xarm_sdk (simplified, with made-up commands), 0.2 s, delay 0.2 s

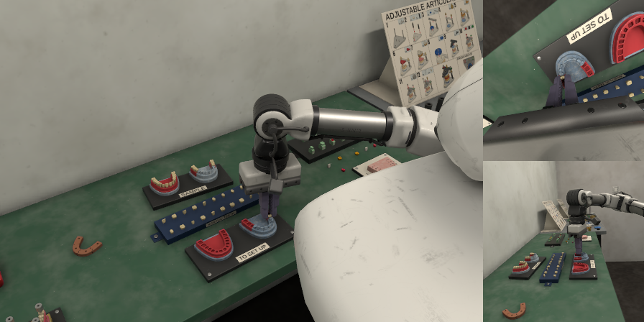R 622 42 39, 0 0 -100, 7 100 0, 7. Base. Camera -19 338 689, 75 -28 -60, -36 -93 -1
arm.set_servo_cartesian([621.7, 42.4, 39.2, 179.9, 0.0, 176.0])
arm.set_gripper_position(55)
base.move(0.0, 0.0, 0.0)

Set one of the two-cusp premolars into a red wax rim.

arm.set_gripper_position(171)
